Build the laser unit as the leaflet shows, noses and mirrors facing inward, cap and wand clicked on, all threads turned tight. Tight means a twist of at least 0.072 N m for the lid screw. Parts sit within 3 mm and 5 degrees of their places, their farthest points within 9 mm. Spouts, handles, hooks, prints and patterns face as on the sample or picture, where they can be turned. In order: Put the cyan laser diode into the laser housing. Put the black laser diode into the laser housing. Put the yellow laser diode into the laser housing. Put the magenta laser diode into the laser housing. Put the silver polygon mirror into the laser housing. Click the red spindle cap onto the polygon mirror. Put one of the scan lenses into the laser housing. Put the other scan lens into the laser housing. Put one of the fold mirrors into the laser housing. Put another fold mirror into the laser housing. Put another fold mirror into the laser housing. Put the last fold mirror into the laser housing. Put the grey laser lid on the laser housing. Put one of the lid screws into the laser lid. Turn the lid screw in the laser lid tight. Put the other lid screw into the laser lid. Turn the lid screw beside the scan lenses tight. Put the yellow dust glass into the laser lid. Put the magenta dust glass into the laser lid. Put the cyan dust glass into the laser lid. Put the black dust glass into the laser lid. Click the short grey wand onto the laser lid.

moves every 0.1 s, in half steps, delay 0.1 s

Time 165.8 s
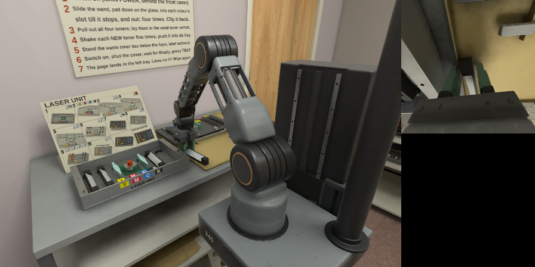C525 R477623468500600500575500566034e506518410

hold
hold
R500500500500500500492
hold
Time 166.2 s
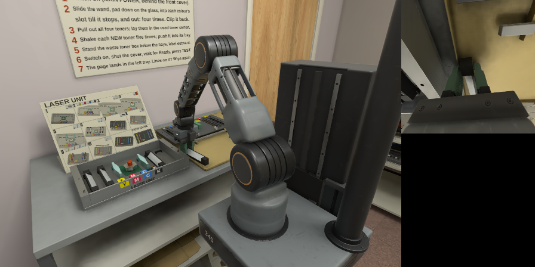C525 R477623468500600500575500566022e506518410

R500500500500500500492
hold
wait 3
R500490500
R500476500
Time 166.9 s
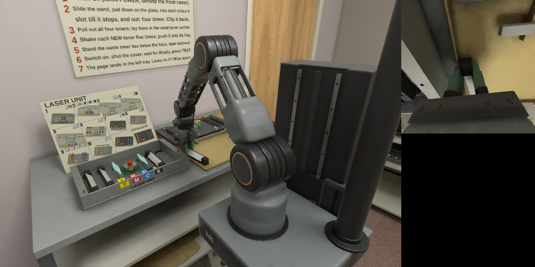C525 R477623468500600500575500566021e506518410

R500450500
R496428500
R482424498502502500500
R464432497502504498500
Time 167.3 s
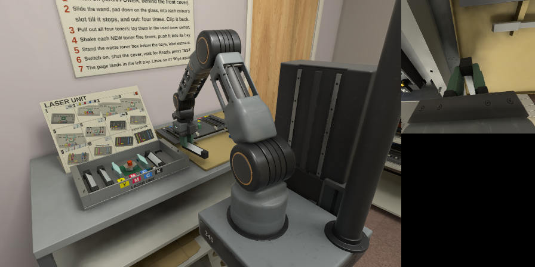C525 R476611468500600500575500566021e508513404

R436456495502506496500
R412480495502508496500
R402500493502510496500
R406510493502510496500
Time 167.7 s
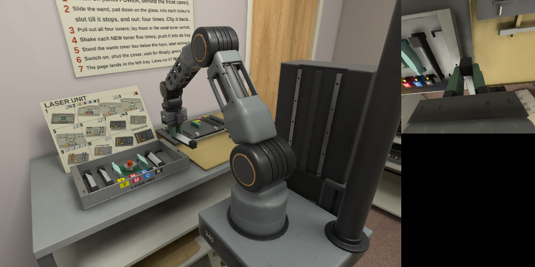C525 R461603467502600502578497562021e501516403

R432530495502506496500
R456548497502504498500
R480554498
R494548500
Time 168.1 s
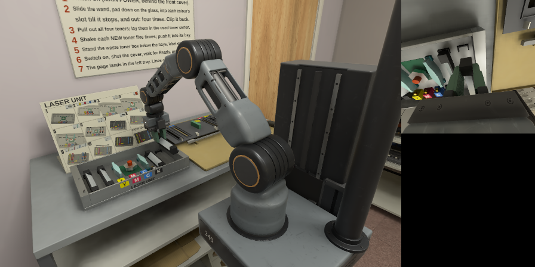C525 R447610465505600503581494558021e493523407

R502532500
R502514500
hold
hold
